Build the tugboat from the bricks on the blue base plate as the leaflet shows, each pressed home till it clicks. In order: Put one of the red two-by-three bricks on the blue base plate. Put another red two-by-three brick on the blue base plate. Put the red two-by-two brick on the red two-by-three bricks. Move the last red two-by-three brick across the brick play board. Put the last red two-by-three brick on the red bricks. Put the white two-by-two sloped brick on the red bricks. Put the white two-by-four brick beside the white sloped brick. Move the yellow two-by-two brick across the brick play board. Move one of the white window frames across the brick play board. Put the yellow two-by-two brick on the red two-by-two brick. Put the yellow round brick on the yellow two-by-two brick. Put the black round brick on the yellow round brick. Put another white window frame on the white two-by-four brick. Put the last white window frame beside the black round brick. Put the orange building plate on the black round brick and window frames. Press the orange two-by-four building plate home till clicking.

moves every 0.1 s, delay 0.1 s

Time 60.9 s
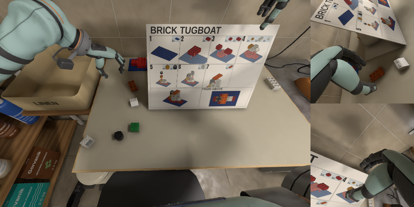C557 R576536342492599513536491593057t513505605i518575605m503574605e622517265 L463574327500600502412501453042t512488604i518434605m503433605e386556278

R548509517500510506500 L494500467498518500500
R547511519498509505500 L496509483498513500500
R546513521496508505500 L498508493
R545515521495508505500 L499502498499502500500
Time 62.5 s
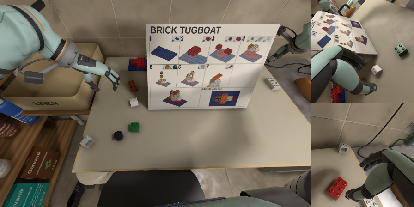C557 R633589365484597519583502556057t513504605i518575605m503574605e624531270 L461575312500600500402500481042t512488604i518434605m503433605e381557273

R498512498502503499500
R499502498
hold
hold
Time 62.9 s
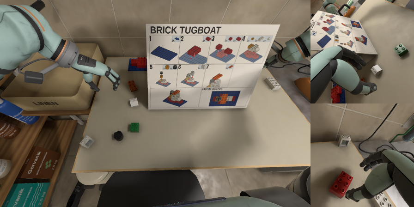C557 R632597365486596523585500552057t513504605i518575605m503574605e625534270 L461575312500600500402500481042t512488604i518434605m503433605e381557272

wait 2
R499497499 L499499499
R498496499
hold
R499497498
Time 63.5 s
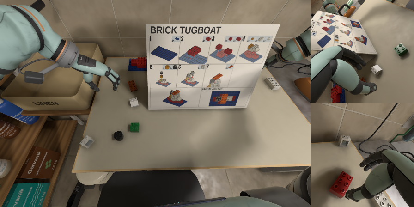C557 R632596365486597522585500552057t513504605i518575605m503574605e625534270 L461575312500600500402500481042t512488604i518434605m503433605e381558272

hold
L499499499
R498499499501499501500t500495500i500505500m500505500
R493499499504498503500t500492500i500508500m500508500
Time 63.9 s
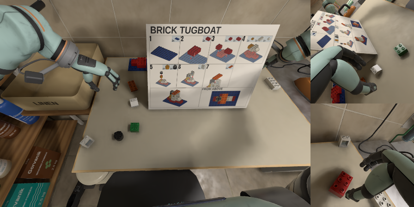C557 R632596365486596523585500552057t513504605i518575605m503574605e625533270 L461575313500600500402500481042t512488604i518434605m503433605e381558272

R491499499505498503500
R494499499503499502500
hold
hold
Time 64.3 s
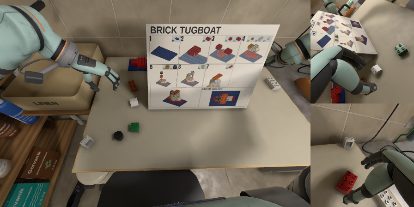C557 R629596365482595527584500554073t512497605i518582605m503582605e625533269 L461575313500600500402500481042t512488604i518434605m503433605e381558273

R499504501t500501500i500498500m500499500
R498510502t500504500i500495500m500495500
R497513503
R496515503t500504500i500495500m500495500
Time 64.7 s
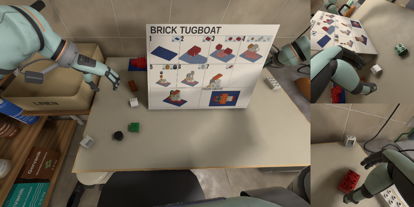C557 R629600366482595527584501554068t513499605i518579605m503579605e625535270 L461575313500600500402500481042t512488604i518434605m503433605e381558273

R496513503t500503500i500495500m500495500
R497510503t500503500i500495500m500495500
R498505501t500503500i500495500m500495500
Rt500503500i500495500m500495500
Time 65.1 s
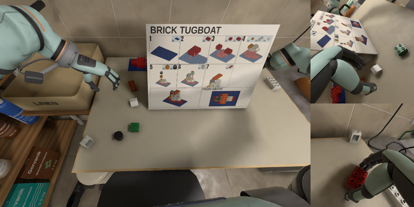C557 R628606368482595527584501554058t513503605i518573605m504574605e624538273 L461575313500600500402500481042t512488604i518434605m503433605e381558272

Rt500503500i500495500m500495500
Rt500503500i500495500m500495500
Rt500503500i500495500m500495500
Rt500503500i500495500m500495500
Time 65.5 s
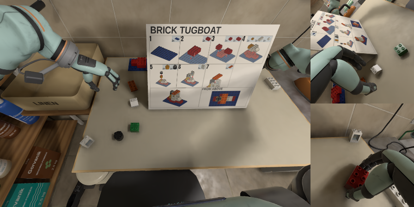C557 R628606368482595527584501554049t513506605i518567605m504568605e624538273 L461575313500600500402500481042t512488604i518434605m503433605e381558272

Rt500503500i500495500m500495500
Rt500499500i500495500m500495500
R499497498501500500500t500505500i500497500m500499500
Rt500513499i500494499m500498499
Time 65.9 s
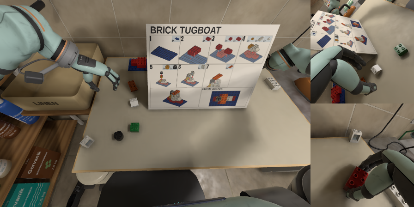C557 R628606368482595527584500554045t513505605i518563606m504563606e624538273 L461575313500600500402500481042t512488604i518434605m503433605e381558272

R499498499t501520498i500492498m500497498
Rt501518498m500496498
Rt501518498i499488498m500493499
Rm500492499
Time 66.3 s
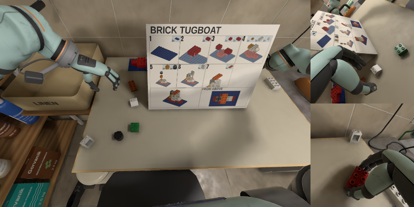C557 R628606368482594528584500554043t513509605i518564605m504564605e624538273 L461575313500600500402500481042t512488604i518434605m503433605e381558272

R500492499
R500482499
R501468500500501502500
R503454501500501505500
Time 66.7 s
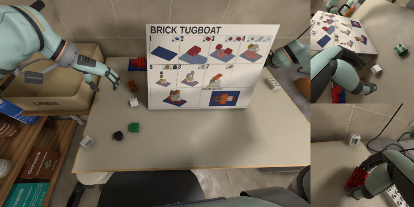C557 R628601368482594528584501554042t513508605i517563606m503564606e624537272 L461575312500600500402500481042t512488604i518434605m503433605e381558272

R502446500500501507500
R501444497501501508500
R499451486501503508500
R495463470501506509500
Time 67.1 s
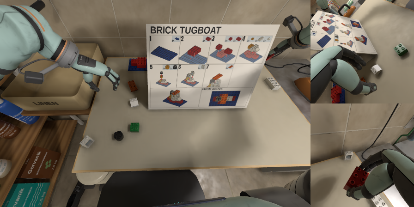C557 R629578367472592529585509552042t513508605i517563606m503563606e625530268 L461575313500600500402500481042t512488604i518434605m503433605e381558272

R492478460502513509500
R490493457501523507500
R488504456500529505500
R484509455498531504500
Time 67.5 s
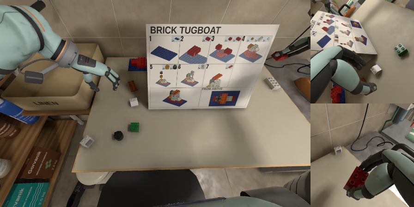C557 R625571351471587539594519529042t513508605i517563606m503563606e628525255 L461575313500600500402500481042t512488604i518434605m503433605e381558273

R479510454496532502500
R474509453495532501500
R471508453493531501500
R468506454491530501500
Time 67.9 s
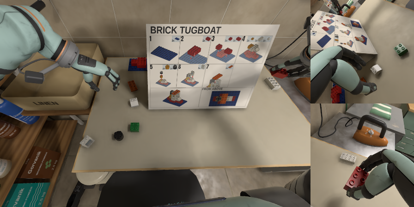C557 R616576331488589545596522482042t513508605i517563606m503563606e628523248 L461575313500600500402500481042t512488604i518434605m503433605e381558273

R466506456490530502500
R464505458491530503500
R462503461492531504500
R460501464492531504500e493503528
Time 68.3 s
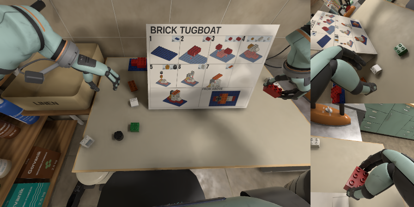C557 R604578315502593537580521444042t513508605i517563606m503563606e628524255 L461575313500600500402500481042t512488604i518434605m503433605e381558273

R458499469494531503500
R456497474496530501500
R456496479497529500500
R457495482498527499500
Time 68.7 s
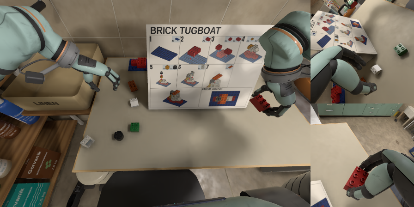C557 R583578300514596525541517410042t513508605i517563606m503563606e625526267 L461576313500600500402500481042t512488604i518434605m503433605e381558273

R457495484498525497500
R456496485498523496500
R455497485497522495500e476524540
R454498485495522495500e471526539
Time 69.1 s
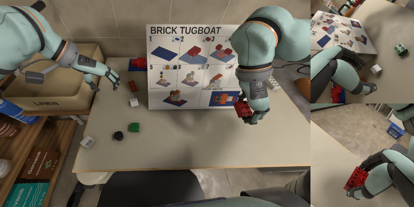C557 R565576293526595515507514401042t513508605i517563606m503563606e617534283 L461576313500600500402500481042t512488604i518434605m503433605e381558273

R453500484494520496500
R452503484493516496500
R453510484494509497500
R455520485495502499500
